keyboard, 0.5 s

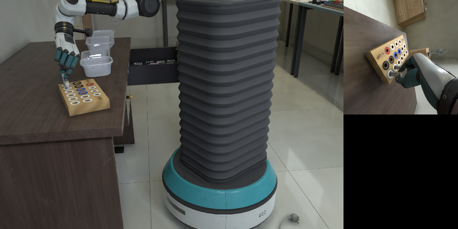R -382 338 1073, -36 88 -31, 65 0 -76, 2, tips 16 35 124, 16 59 125, 7 45 63, -10 43 56, -22 42 51. Base. Camera 1141, -1 42 91, 100 3 0

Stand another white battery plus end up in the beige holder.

> f13 x2
